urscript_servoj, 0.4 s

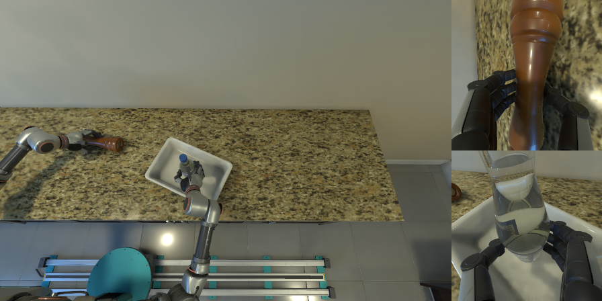R joints -10 56 25 92 -94 54 -126, 566 -554 103, 78 25 -57, 30 -95 0, 57, tips 0 -39 145, 23 33 147, 0 35 147, -23 34 146. L joints 59 6 -48 59 -132 64 -158, 741 -54 39, 44 -42 -79, -84 11 -53, 38, tips 0 33 145, 23 -25 146, 0 -22 146, -23 -20 146. Torso joints 748. Base. Camera 267 -716 1020, 40 -1 -92, 0 -100 1
servoj([-0.1746, 0.9752, 0.4286, 1.6134, -1.6443, 0.9509, -2.2015]) # right
rq_move(140) # right
set_thumb([0.000, -0.039, 0.145]) # right
set_index([0.023, 0.033, 0.147]) # right
set_middle([0.000, 0.035, 0.147]) # right
set_ring([-0.023, 0.034, 0.146]) # right
servoj([1.0265, 0.0976, -0.8439, 1.0258, -2.3036, 1.1099, -2.7550]) # left
rq_move(178) # left
set_thumb([0.000, 0.033, 0.145]) # left
set_index([0.023, -0.025, 0.146]) # left
set_middle([0.000, -0.022, 0.146]) # left
set_ring([-0.023, -0.020, 0.146]) # left
set_torso([0.748])
set_base([0.000, 0.000, 0.0000])

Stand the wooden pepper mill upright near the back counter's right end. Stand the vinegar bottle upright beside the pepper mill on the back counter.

servoj([-0.1759, 0.9772, 0.4333, 1.6165, -1.6416, 0.9525, -2.1994]) # right
rq_move(170) # right
set_thumb([0.000, -0.007, 0.135]) # right
set_index([0.023, 0.015, 0.143]) # right
set_middle([0.000, 0.015, 0.143]) # right
set_ring([-0.023, 0.015, 0.143]) # right
servoj([1.0355, 0.1015, -0.8447, 1.0375, -2.3008, 1.1238, -2.7469]) # left
rq_move(208) # left
set_thumb([0.000, 0.001, 0.133]) # left
set_index([0.023, -0.007, 0.141]) # left
set_middle([0.000, -0.005, 0.141]) # left
set_ring([-0.023, -0.005, 0.141]) # left
